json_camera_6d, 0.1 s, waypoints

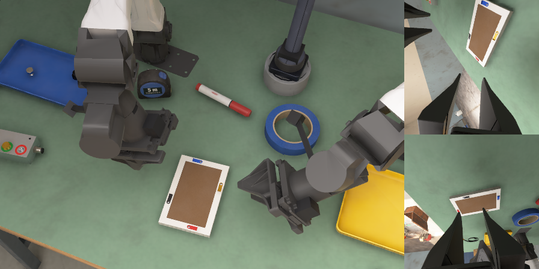R -113 39 893, 36 57 74, 29 -82 49, 37. L 83 93 864, -78 42 46, 62 52 58, 37. Camera 905, -1 -51 -86
{"right": {"position": [-0.113, 0.039, 0.893], "rotation": [-0.887, -0.042, 0.460, 0.295, -0.819, 0.493], "gripper": 0.037}, "left": {"position": [0.083, 0.093, 0.864], "rotation": [-0.001, -0.742, 0.671, 0.624, 0.523, 0.580], "gripper": 0.037}}

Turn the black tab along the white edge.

{"done": true}
